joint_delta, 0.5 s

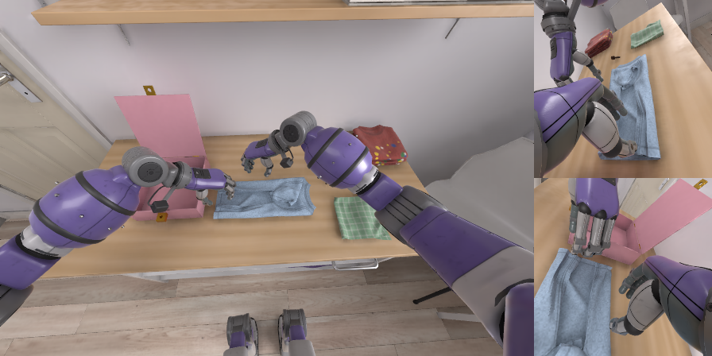R joints 65 23 -47 91 57 -69 -22, 514 -7 836, 0 0 -100, 41 91 0, 43, tips 15 18 124, 21 76 125, 4 76 125, -12 77 122. L joints 52 47 -43 113 69 -63 -28, 424 115 832, 0 0 -100, -33 94 -1, 44, tips 15 -17 124, 21 -76 125, 4 -77 125, -13 -77 122. Torso joints 436. Base. Head -5 55. Camera 156 -6 1308, 57 -5 -82, -9 -100 0

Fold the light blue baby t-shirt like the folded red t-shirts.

R548396461358557511350501t500500500i500500500m500499500r500500500 L518486482442598475320501t500500500i500501500m500500500r500500500 B500500500
